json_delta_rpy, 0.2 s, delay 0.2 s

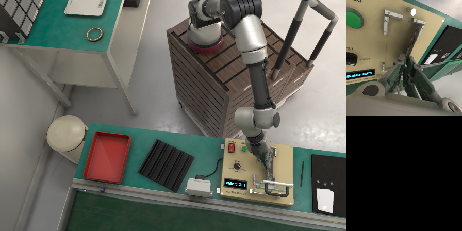R 458 569 110, -5 57 -82, -62 63 47, 5. Camera 877 673 1319, -18 -38 -91, -81 58 -8

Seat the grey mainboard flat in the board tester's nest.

{"arm": {"grip": 0.31}}
